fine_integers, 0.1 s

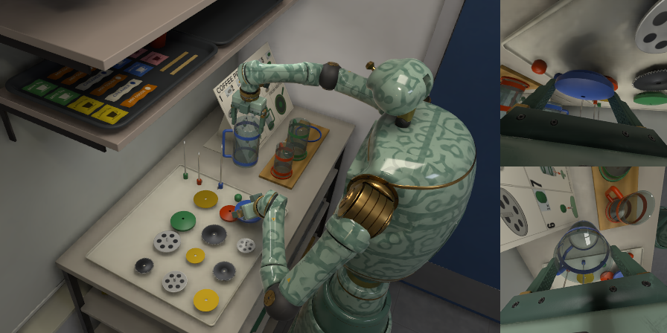R 548 -157 218, 0 -1 -100, -100 -2 0, 95. L 413 69 63, 52 -39 -75, 60 80 0, 97. Base. Camera 5 1010 1165, 30 -68 -66, -89 -46 6
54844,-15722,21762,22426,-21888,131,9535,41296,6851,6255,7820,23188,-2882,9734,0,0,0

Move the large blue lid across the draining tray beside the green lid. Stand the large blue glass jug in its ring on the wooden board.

52727,-19251,25009,21042,-23210,117,8836,46325,7801,7000,7191,23273,-2635,9145,-1,2,1
